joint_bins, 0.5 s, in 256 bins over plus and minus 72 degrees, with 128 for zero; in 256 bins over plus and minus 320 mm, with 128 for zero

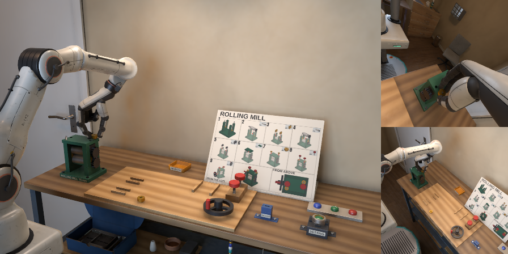R joints 0 30 73 -9 119 -163, 597 110 181, 0 0 -100, -51 86 0, 18, tips 22 45 177, 34 85 178, 9 85 178, -14 58 93, -30 55 84. Torso joints 501. Base. Camera -478 -842 609, 87 41 -28, 43 -90 0

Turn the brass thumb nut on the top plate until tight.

132 117 145 150 100 163 0 128 134 126 127 125 127 128 125 127 128 128 126 129 128 126 128 128 128 128
